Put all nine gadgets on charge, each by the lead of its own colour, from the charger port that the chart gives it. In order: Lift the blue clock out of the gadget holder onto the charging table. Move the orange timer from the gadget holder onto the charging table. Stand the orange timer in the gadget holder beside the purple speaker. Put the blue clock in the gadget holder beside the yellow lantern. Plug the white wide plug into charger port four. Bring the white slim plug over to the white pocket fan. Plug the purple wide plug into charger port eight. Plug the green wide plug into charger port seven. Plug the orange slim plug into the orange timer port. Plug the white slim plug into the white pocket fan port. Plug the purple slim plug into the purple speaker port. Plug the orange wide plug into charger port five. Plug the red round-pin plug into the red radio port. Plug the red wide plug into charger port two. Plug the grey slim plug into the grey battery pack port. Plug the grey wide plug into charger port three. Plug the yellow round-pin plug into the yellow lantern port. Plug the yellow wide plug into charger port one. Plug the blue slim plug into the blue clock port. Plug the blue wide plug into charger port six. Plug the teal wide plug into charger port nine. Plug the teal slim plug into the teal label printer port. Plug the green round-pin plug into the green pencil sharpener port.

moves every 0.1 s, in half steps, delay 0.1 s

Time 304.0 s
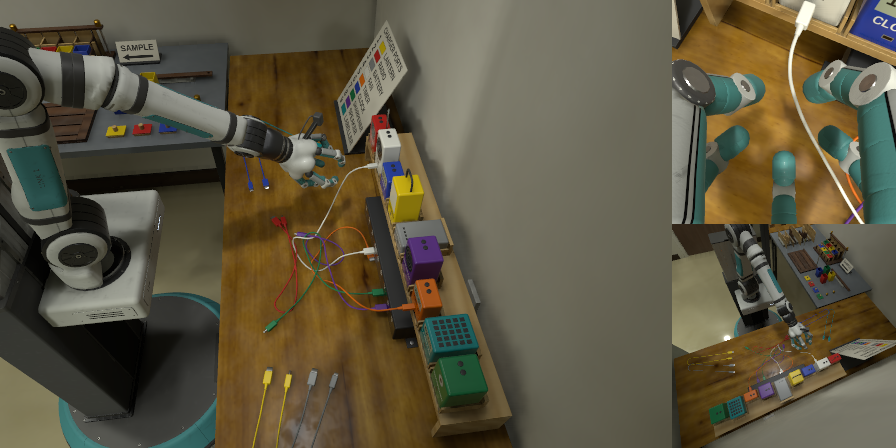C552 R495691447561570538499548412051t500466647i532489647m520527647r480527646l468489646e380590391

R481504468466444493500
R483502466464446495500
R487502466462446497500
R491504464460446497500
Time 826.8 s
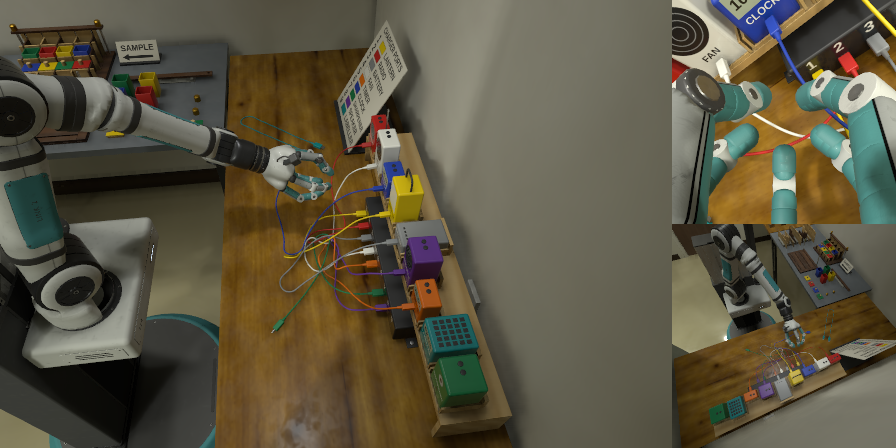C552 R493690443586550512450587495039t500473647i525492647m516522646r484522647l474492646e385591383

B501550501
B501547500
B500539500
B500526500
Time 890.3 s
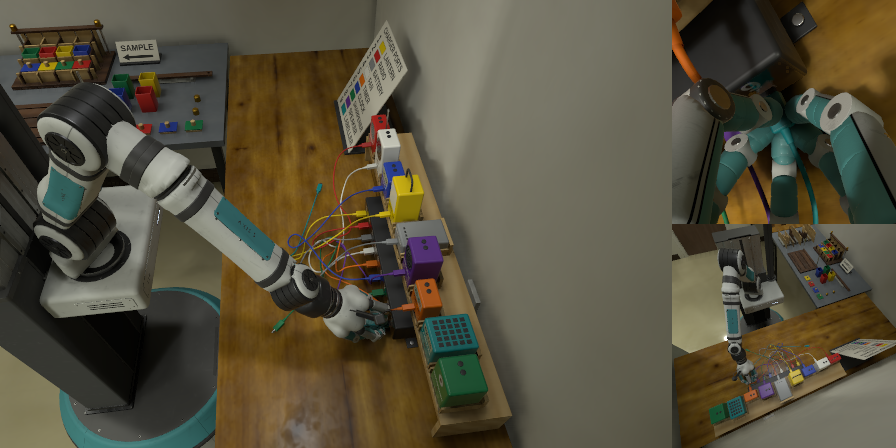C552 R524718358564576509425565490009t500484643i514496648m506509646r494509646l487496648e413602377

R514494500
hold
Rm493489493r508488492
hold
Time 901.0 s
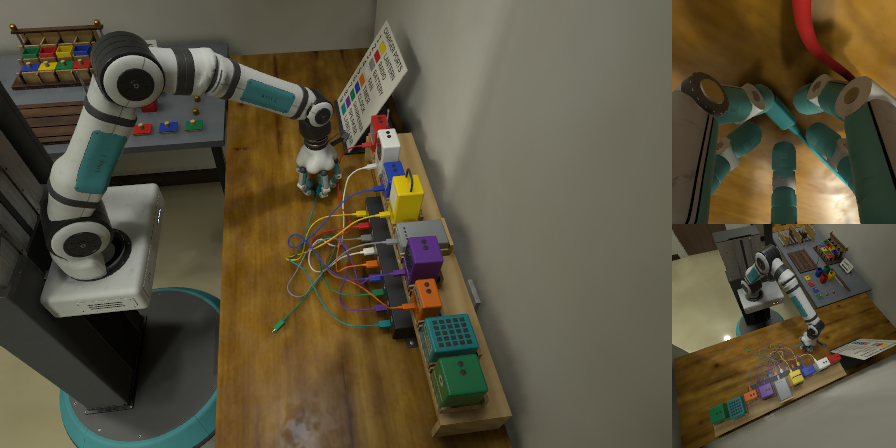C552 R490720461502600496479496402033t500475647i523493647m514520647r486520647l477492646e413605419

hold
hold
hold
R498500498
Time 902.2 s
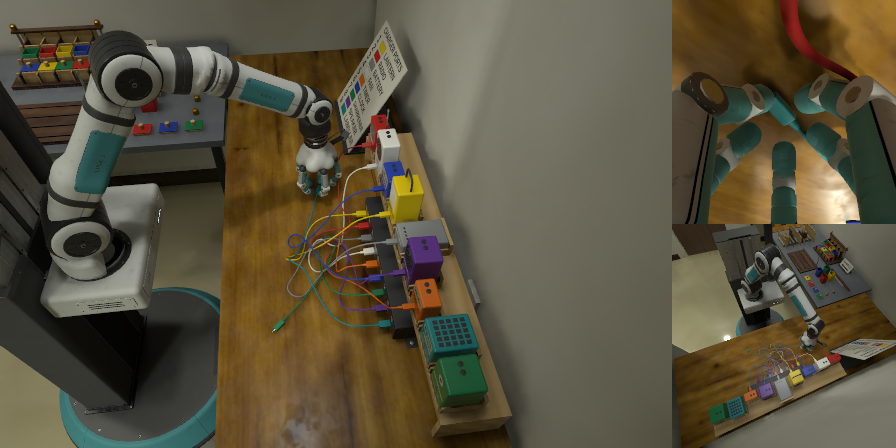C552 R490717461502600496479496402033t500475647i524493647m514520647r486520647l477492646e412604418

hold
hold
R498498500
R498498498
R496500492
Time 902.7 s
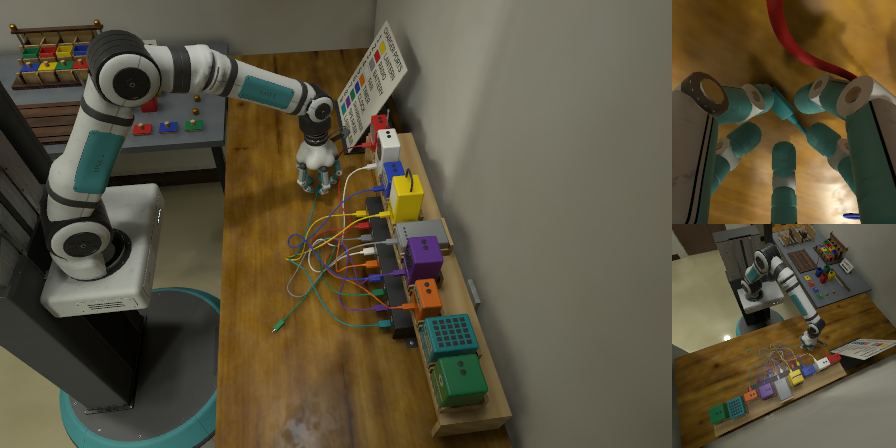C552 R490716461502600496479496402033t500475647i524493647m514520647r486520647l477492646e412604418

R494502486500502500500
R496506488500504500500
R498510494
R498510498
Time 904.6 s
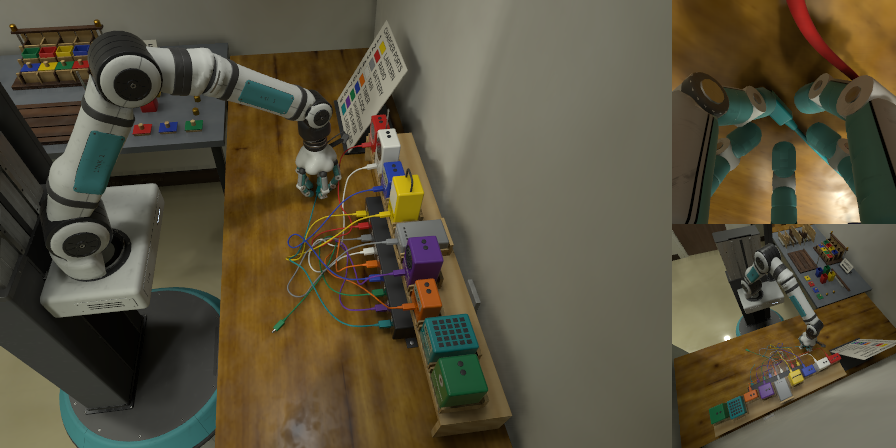C552 R490719460502600497477497403032t500477645i524493647m514520647r486520647l477492646e413605418

hold
R498506498
Rt500493503
hold
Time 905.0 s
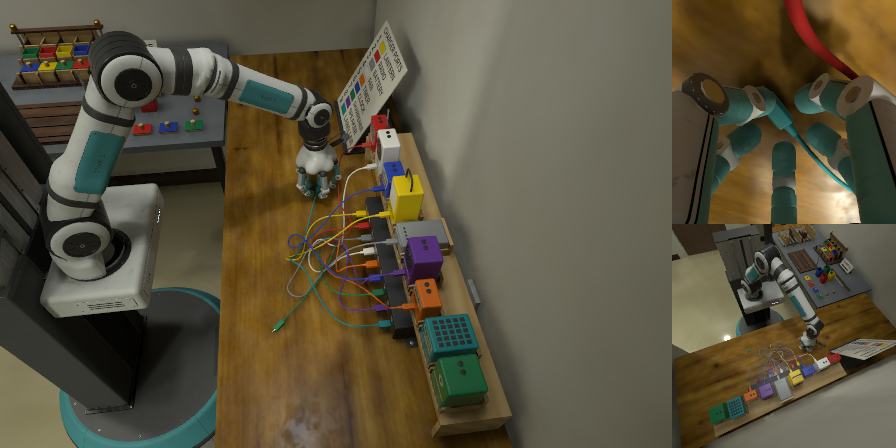C552 R490720460502600496477497403033t500476647i524493647m514520647r486520647l477492646e413605418

hold
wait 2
R498504498t500496502
R498504500
Rt500497501
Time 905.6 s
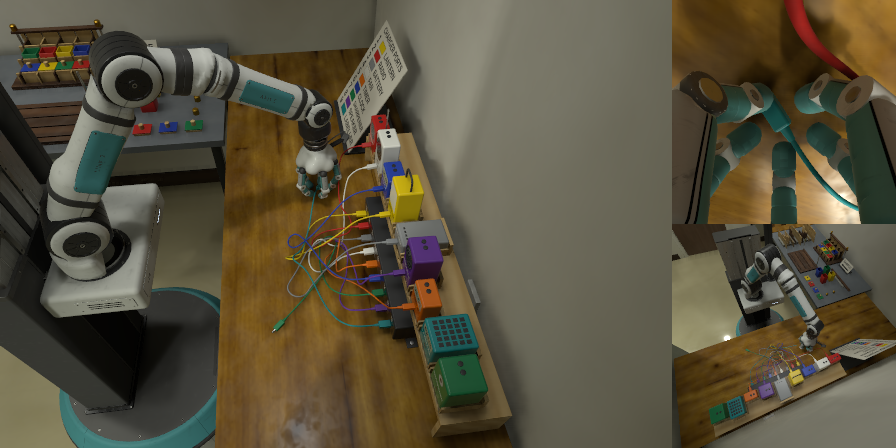C552 R490720460502600496477497403034t500474647i524493647m514520647r486520647l477492646e413605418

R498504498
R498504498
Rt500498501
R498504498500500500500
R498506498506500498500
R498508500510500498500t500498501
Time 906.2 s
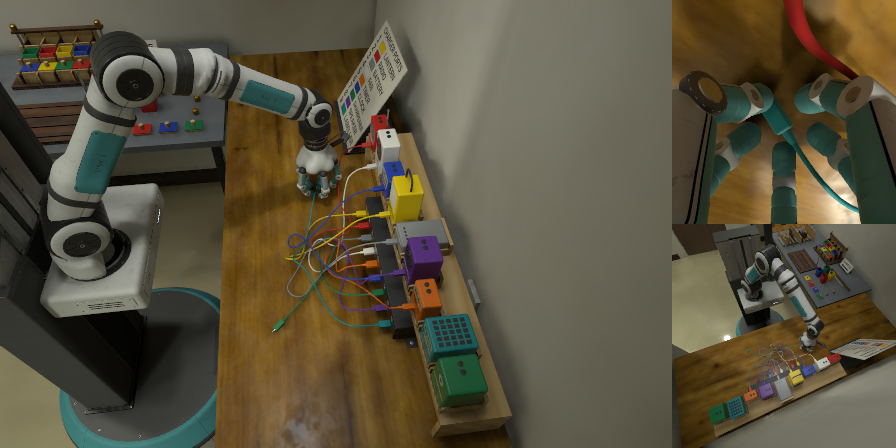C552 R490720461502600498477499403033t500475647i524493647m514520647r486520647l477492646e413605418

hold
hold
hold
Rt500501500
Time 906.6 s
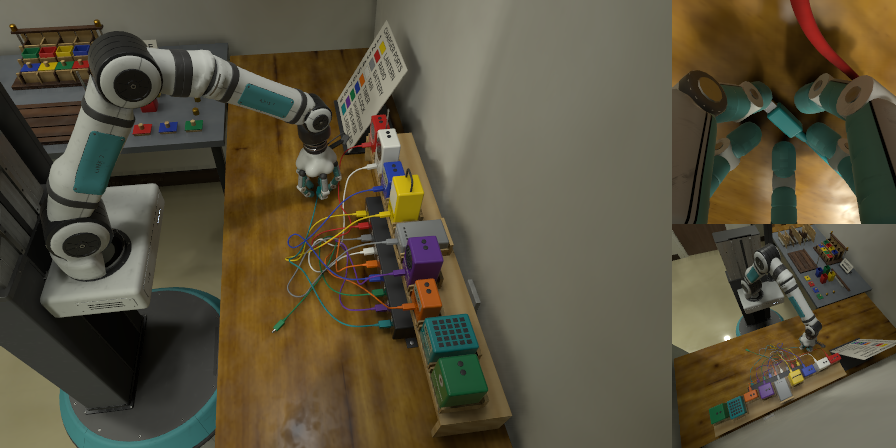C552 R490721461503600501477501403034t500474648i524493647m514520647r486520647l477492646e413605417

hold
R500500500t500502500
R500500502r499501500
Rt500502499
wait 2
R498496498
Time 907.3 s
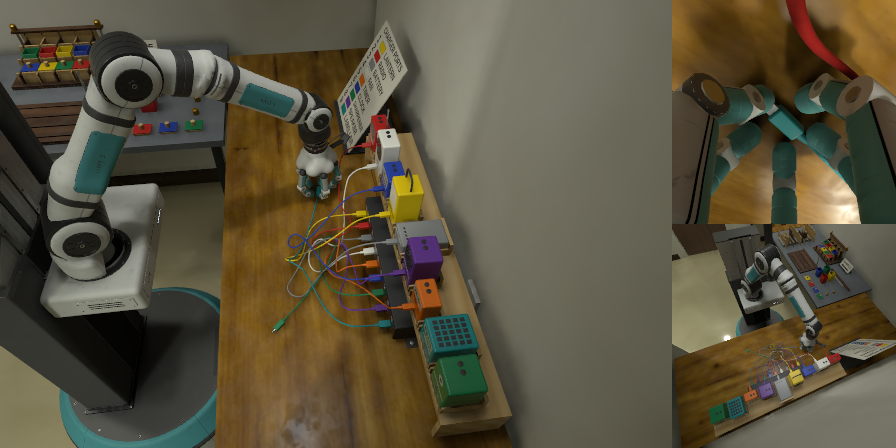C552 R490721461502600501477501403033t500476647i524493647m514520647r486520646l477492646e413605418

R498478498t500496500i503499500m502503500r497503501l496499501
R498456498t500492500i507497500m504505500r495506500l493498500
R500444498t500491500i508497500m505507500r495507500l491497500
R500446498l494498500
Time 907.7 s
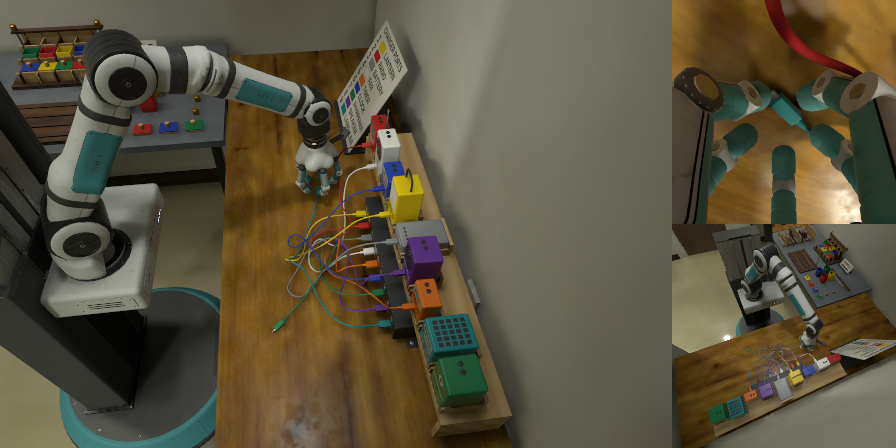C552 R490713461503600501477502403045t500469647i529491647m517524647r482525646l471491646e410603416

R500468498
hold
hold
hold
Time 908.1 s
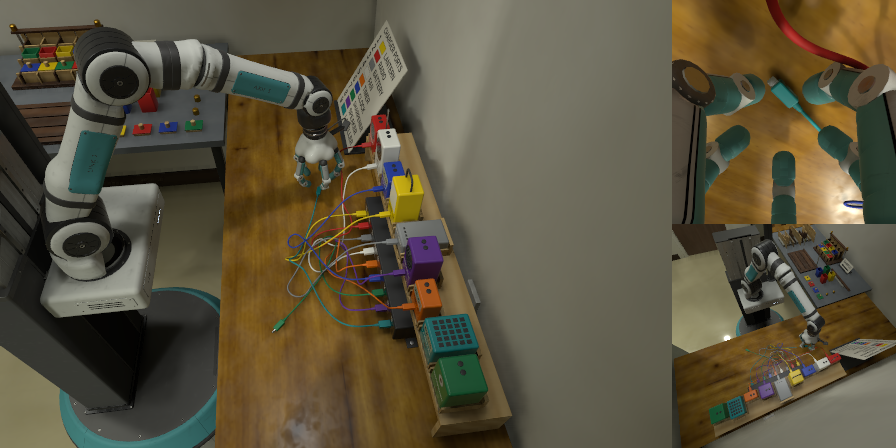C552 R490710461502600501477501403052t500466647i532490647m520527647r480528647l468490647e409602415

R496512490496490500500t500502500i498501500m499498500r501499500l502501500
R496526482490480502500t500505500i495502500m497496500r503496500l505502500
R498528484492484502500i495502500m497496500
R498522492t500505500i494501500m497496500r503496500l505502500
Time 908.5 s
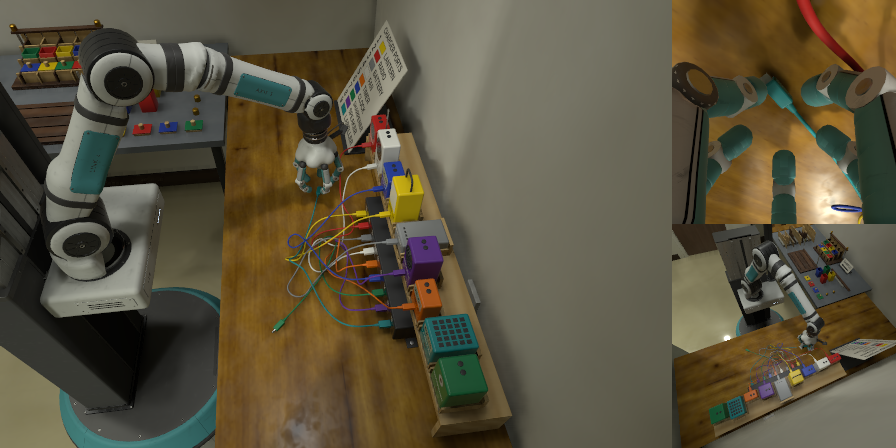C552 R490714459502600496487497401045t500470647i528491647m518525647r482525647l472491647e411603416

R498518494t500505500i495501500m497496500r503496500l505501500
R498516496t500501500i498500500m499499500r501499500l501500500
R498512496t500508497i488504495m493490495r507490495l512504495
R498508498t500501500i499500500m499499500r501499500l501501500
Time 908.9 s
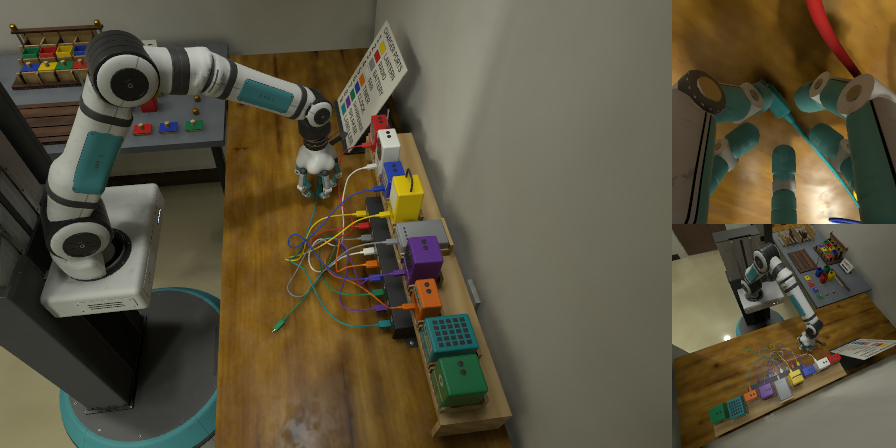C552 R490718458502600496487497401029t500477645i520493645m513518645r487518645l479493645e412604417

R498508498t500503499i495502498m497496498r503496498l505502498
R498508498t500508497i488504494m493490495r507490495l511504495
Rt500498501i503499501m502502501r499502501l497499501
Ri507498503r497504503
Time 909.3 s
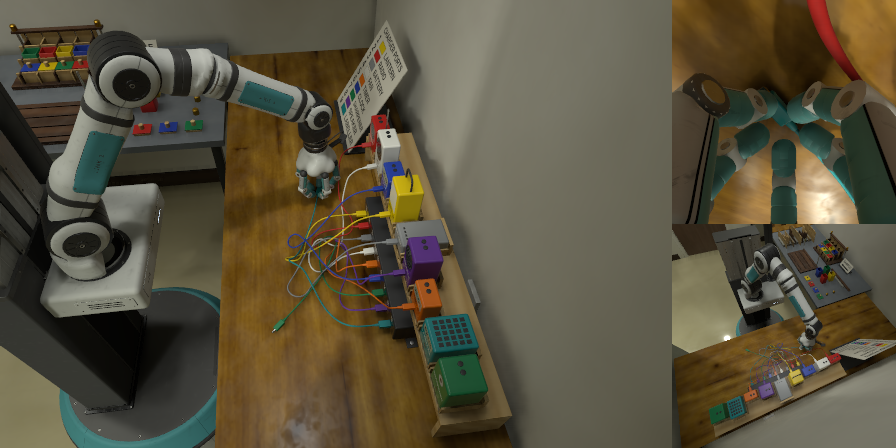C552 R490720458502600496487497401018t500481644i514495642m509513643r490513643l485495643e412605417

Rt500492503m505507504
Rt500493504
Rt500494503
hold
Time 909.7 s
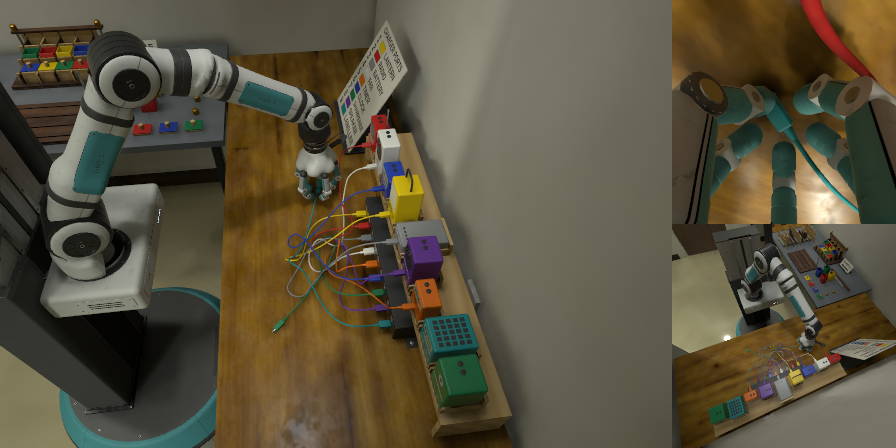C552 R490719458502600497487497401033t500475647i523493647m514520647r486520647l477493646e412604417

hold
hold
R498502500
R500502502t500498501
hold
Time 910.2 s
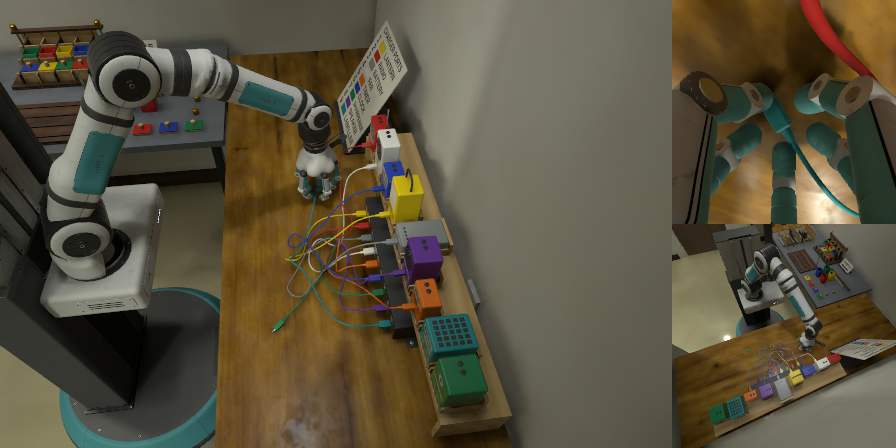C552 R490720458502600497487497401034t500474647i523493647m514520647r486520647l477493646e413605417

hold
Rt500501500
Rt500501499
R498496498t500502499
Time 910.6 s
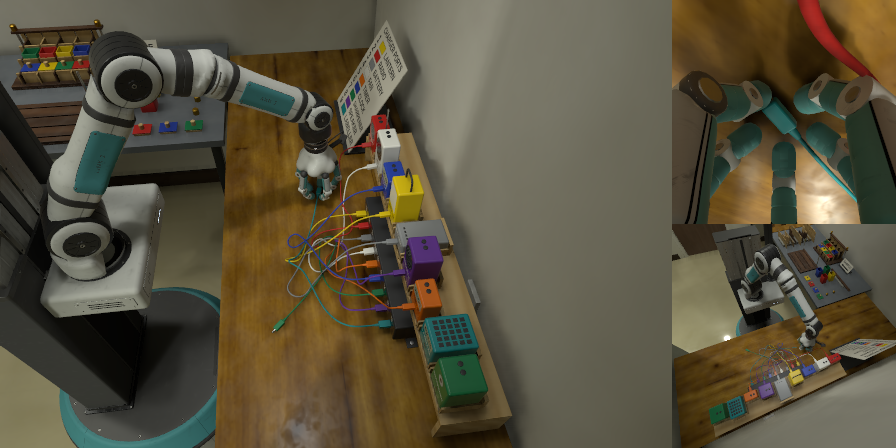C552 R490720458502600496487497401035t500473648i523493647m514520647r486520647l477493646e413605417

R498490498
R498484498
R500480498
R500480498t500501500
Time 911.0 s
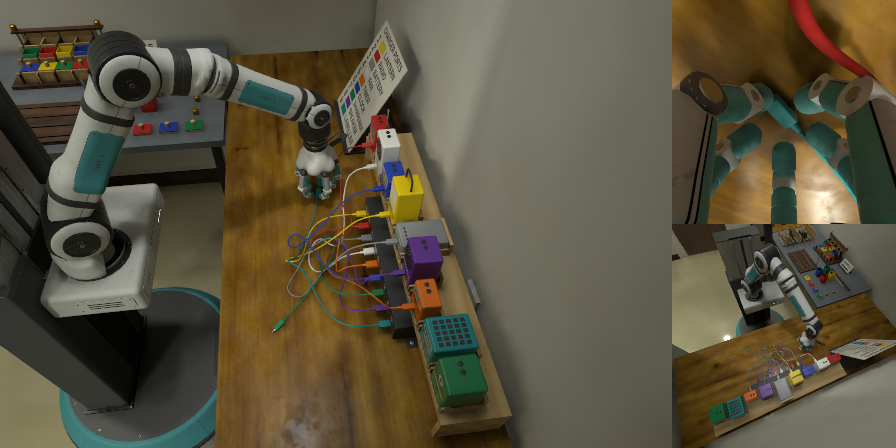C552 R490718458502600496487497401034t500474647i523493647m514520647r486520647l477493646e412604417

R500486498
hold
hold
hold
R496500490
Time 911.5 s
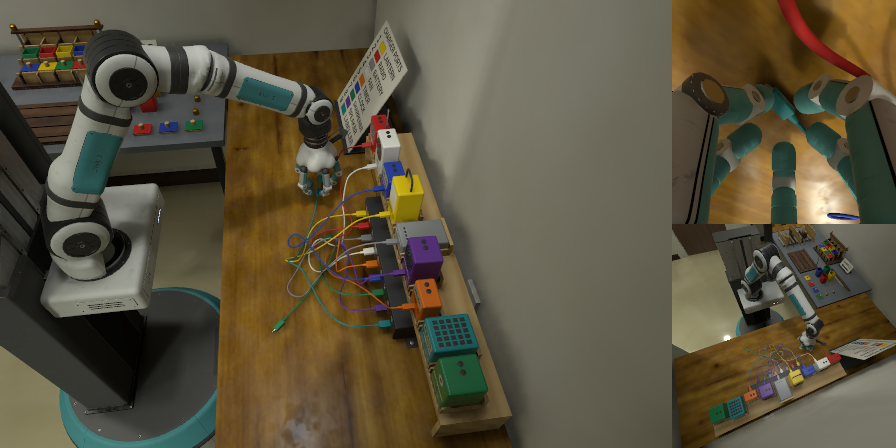C552 R490716458502600496487497401033t500475647i523493647m514520647r486520647l477493646e411604417

R494502482
R494506486
R498508494
R498510498
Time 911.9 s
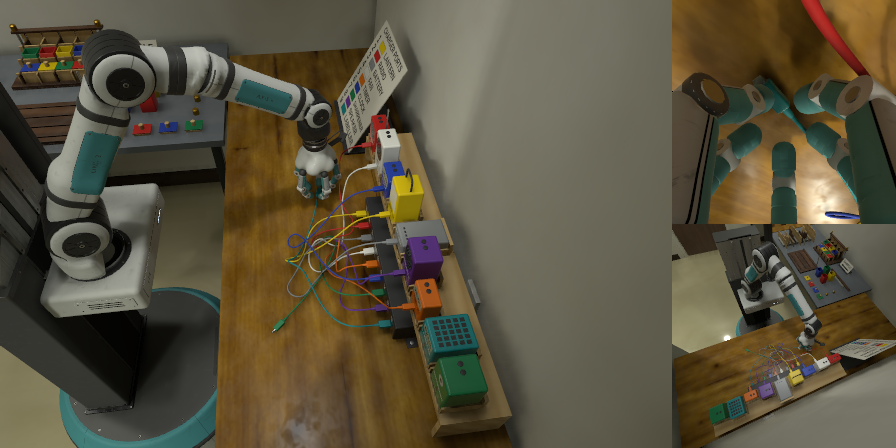C552 R490717456502600496487497401033t500475647i523493647m514520647r486520647l477493646e411603416

R498508498
R498506498
R498506498
R498506498t500499500
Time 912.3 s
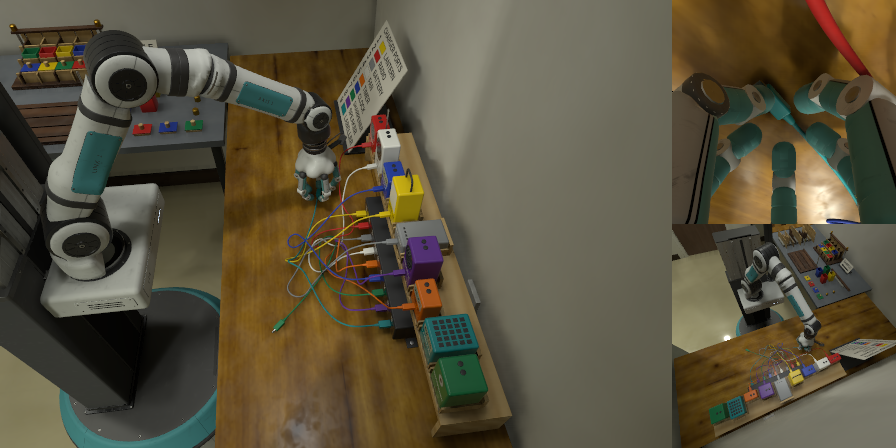C552 R490719456502600497487497401033t500476647i523493647m514520647r486520647l477493646e412604416

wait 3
R498504498
R498502500t500498501
hold
hold
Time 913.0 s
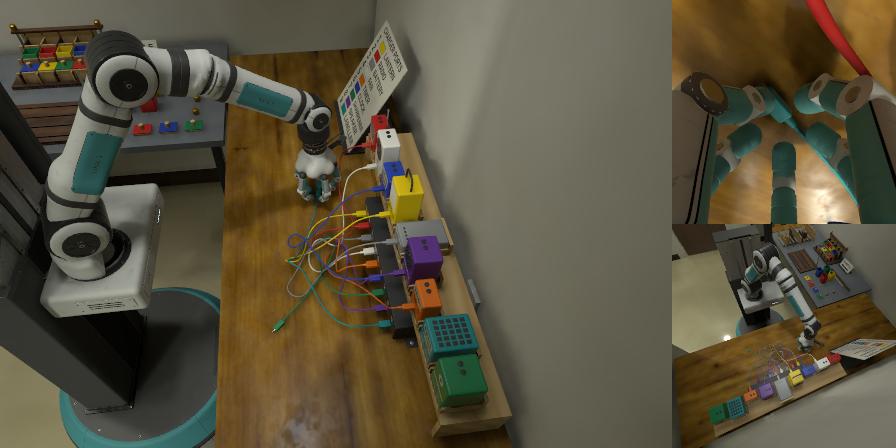C552 R490719456502600497487497401032t500477646i523493647m514520647r486520647l477493646e412604416

R498502498t500497502
hold
R498504500t500496502
hold
R498504500t500495502
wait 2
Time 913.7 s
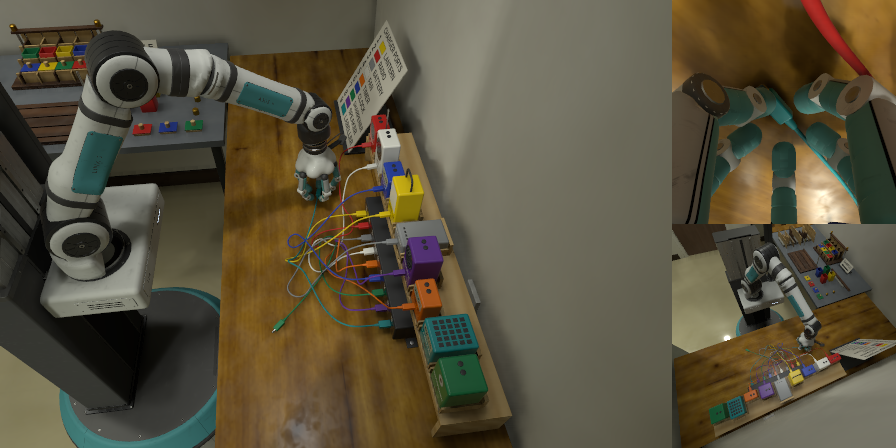C552 R490719457502600497487497401032t500477646i523493647m514520647r486520647l477493646e412604416

Rt500494503
hold
Rt500493503
hold
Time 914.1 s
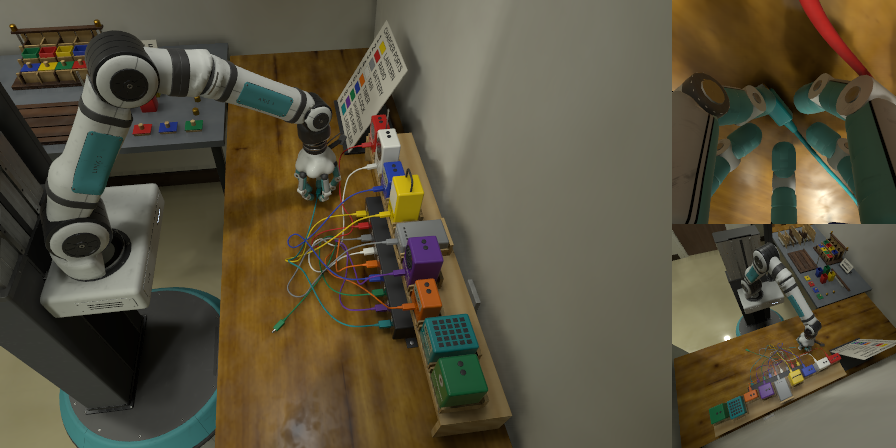C552 R490719457502600497487497401032t500476646i523493647m514520647r486520647l477493646e412604416

hold
R498504500
R500504502
hold
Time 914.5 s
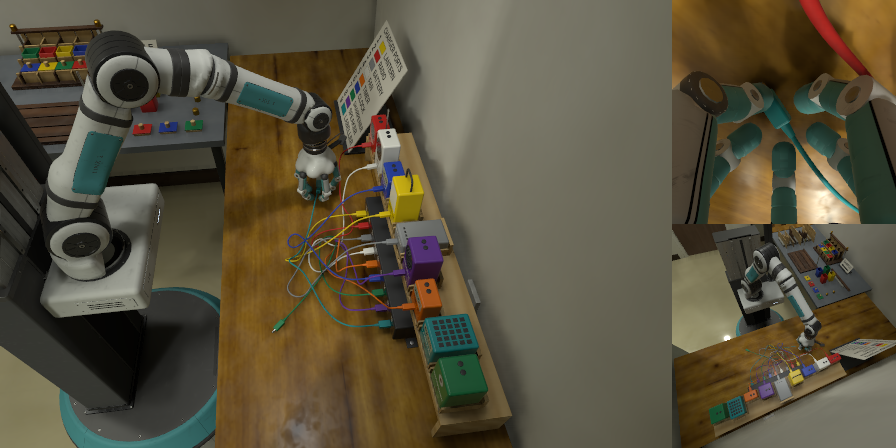C552 R490719457502600497487497401034t500473648i523493647m514520647r486520647l477493646e412604417

Rt500497501
Rt500498501
hold
R498502498500500500500t500499500
R498504498504500498500
R498506498510500498500t500499500
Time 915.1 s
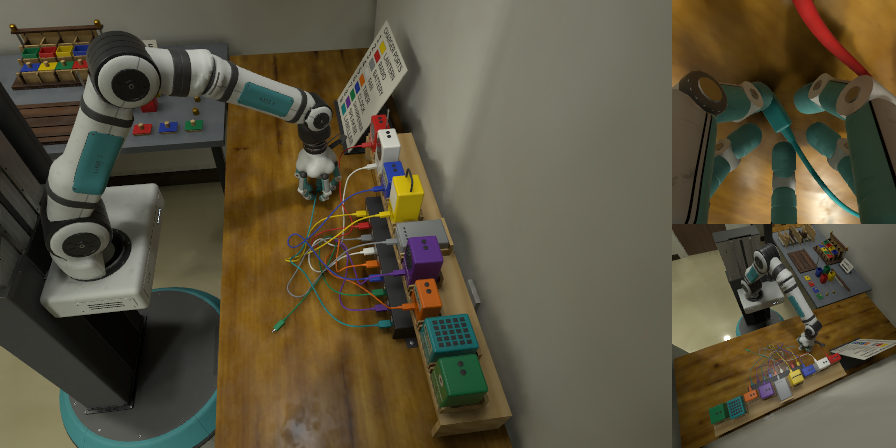C552 R490720458503600498487498401034t500474647i523493647m514520647r486520647l477493646e412604416

Rt500500501
Rt500499501
hold
Rt500499501
hold
hold
R498502498t500499500
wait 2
R498502500
Rt500500501
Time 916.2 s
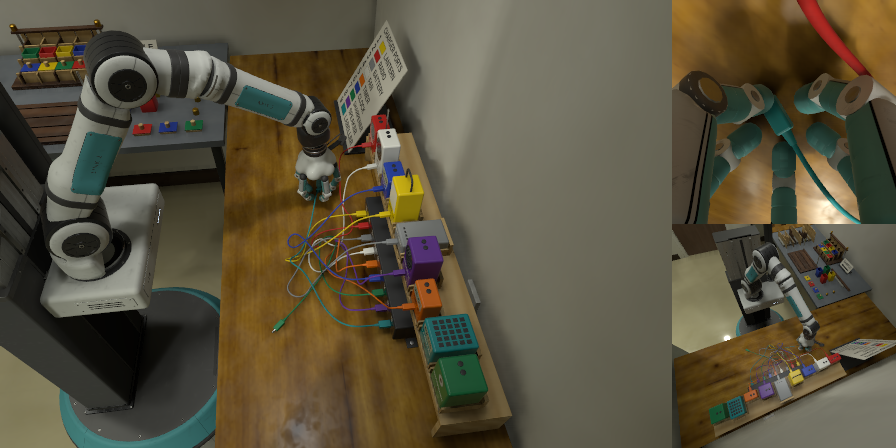C552 R490720458503600502487502401033t500475646i523493647m514520647r486520647l477493646e412604416

hold
R498502498t500499501
hold
hold
Rt500498501
hold
R498502498
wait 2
Rt500499501i496501500m498497500r502497500l502500501
Ri495502500m497496500r503496500l504501500
Rt500499500i495502500m497496500r503496500
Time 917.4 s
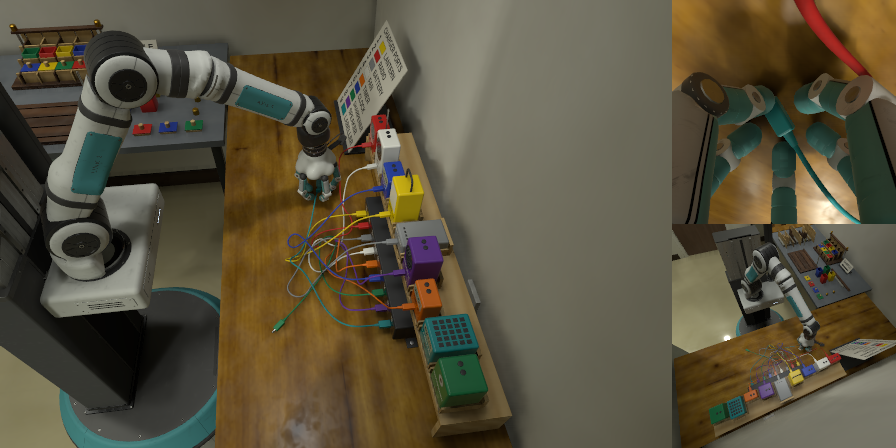C552 R490720458503600502487502401031t500476646i522493647m514519647r486519647l477493647e412604416

Rt500499500i494502500m497496500r503496500l505502500
R498504498i494502500m497496500r503496500l504501500
Ri494502500m497496500r503495500l504501500
R498502498i494502500m497495500r503495500l505502500
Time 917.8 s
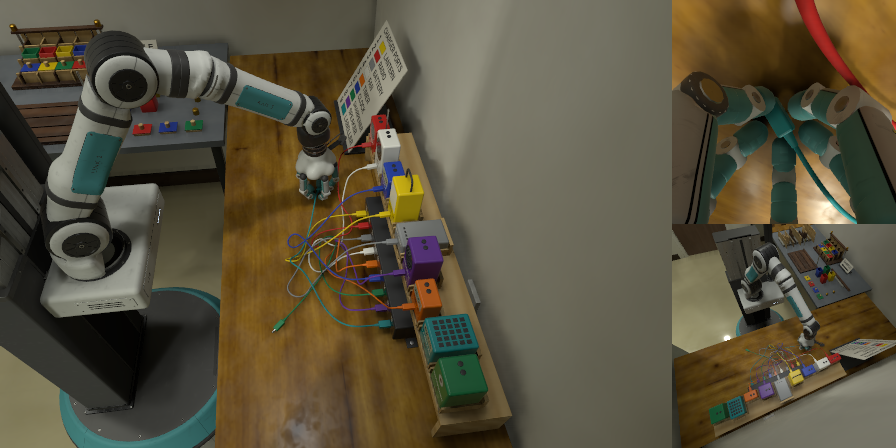C552 R490720458503600502487502401023t500476646i515495647m510514647r490514647l482494647e412604416

Ri494502500m497495500r504495500l505502500
Ri499500499m498497500l505502500
Rm500500499r501500499l505502500
Ri495501498m497497498r503496498l502500499
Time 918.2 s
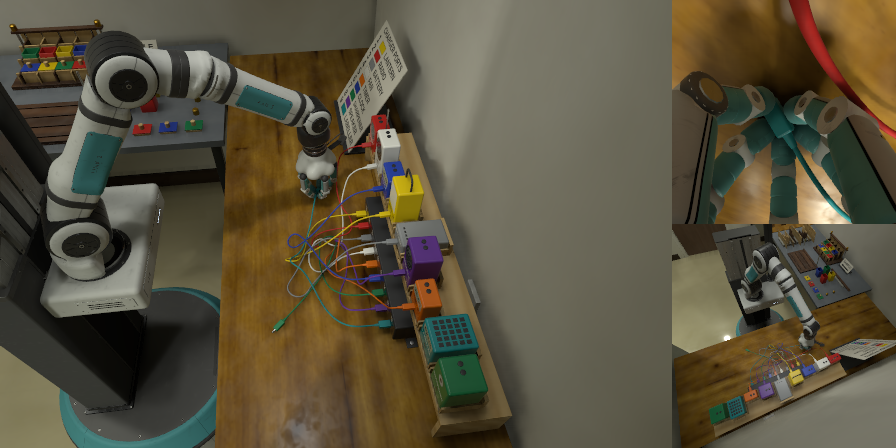C552 R490720458503600502487502401018t500476646i513496648m508511648r492511648l487496647e412604416

Ri494502498m497496498
Rl501500498
hold
hold
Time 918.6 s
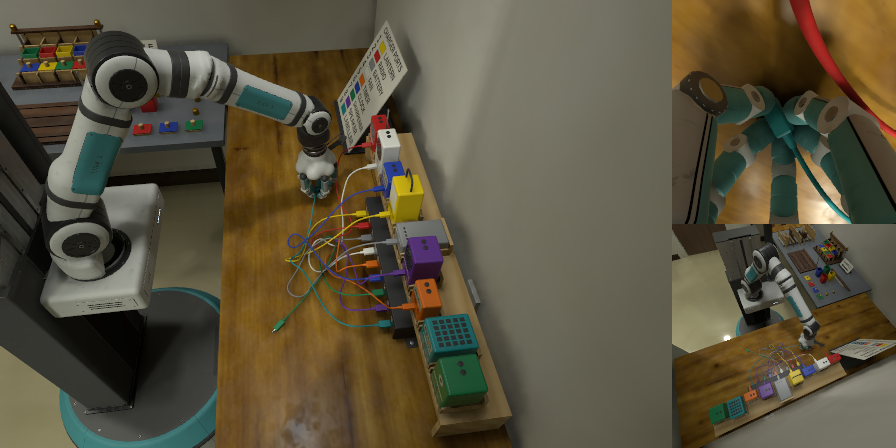C552 R490720458503600502487502401017t500476646i512496648m507511648r492510648l487496647e412604416

hold
hold
R498502498500500502500
R498502498502500504500
hold
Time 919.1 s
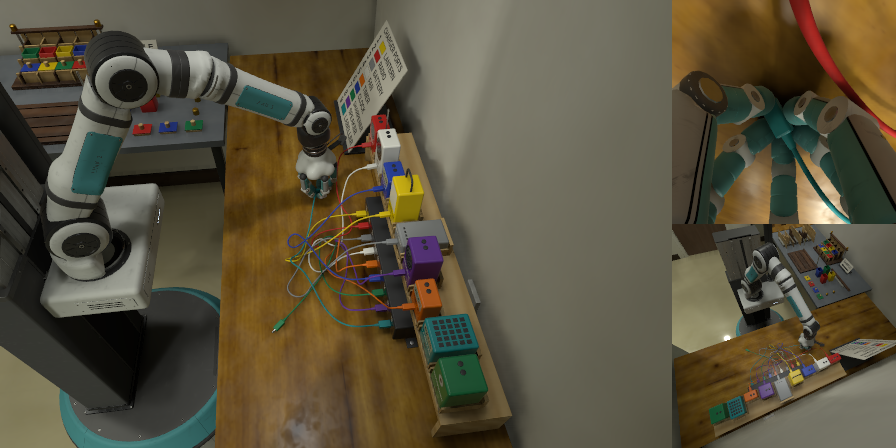C552 R490720458502600502487502401017t500476646i512496648m507511647r493510648l486496647e412604416

hold
R498502498500500502500
hold
hold
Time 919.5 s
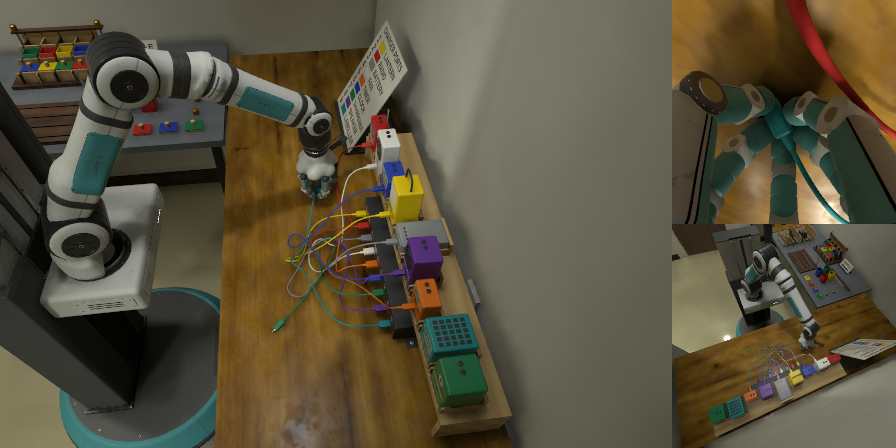C552 R490720458501600503487503401017t500476646i512496648m507511647r493510648l486496647e413604416

R498498498t500502500i493502497m497495497r504495497l505502498
R498494498i492502496r504495496
R498492498t500502499r504495496l506502497
R498490496t500503499i492503496m496495497r504495496
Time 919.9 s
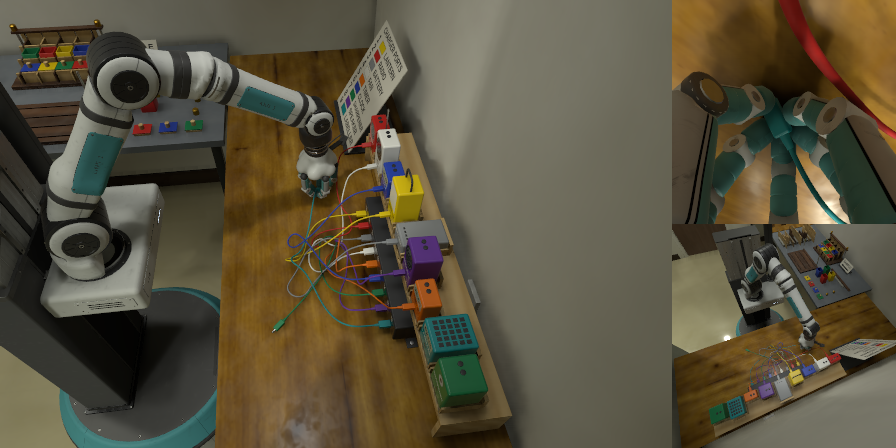C552 R490720458500600503487503401015t500476646i511496648m507510647r493509647l487496647e412604416

R498490494r504495497
R498488494
R498488494
R498488492i492503496m497495497
